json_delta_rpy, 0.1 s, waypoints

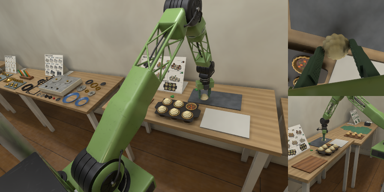R 906 -27 66, 0 0 -100, 65 -76 0, 56. Base. Camera -12 -375 822, 56 59 -58, 62 -77 -18

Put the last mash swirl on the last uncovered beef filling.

{"arm": {"position": {"x": -51.3, "y": 20.8, "z": 8.0}, "rotation": {"roll": 0.4, "pitch": 0.3, "yaw": -1.2}, "grip": 0.44}, "base": {"forward": 0.0, "left": -0.2, "turn_left": 0.0}}
